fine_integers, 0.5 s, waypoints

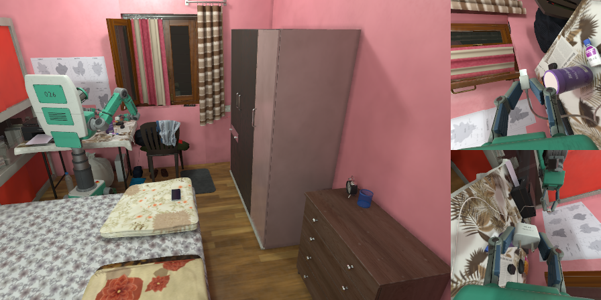R 477 -206 993, 5 98 -17, 49 13 86, 41. L 505 2 1049, 85 -43 -31, -35 -1 -94, 16. Base. Camera -2200 -1727 1892, 90 12 -41, 13 -99 0
47674,-20586,99328,-6031,-21195,-18064,4133,50528,213,104864,-12975,17573,-14165,1584,0,0,0

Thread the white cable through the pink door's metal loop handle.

42919,-34780,96604,-8186,-23437,-14979,3186,50643,-1847,110859,-12024,15147,-13806,0,-3,-3,0
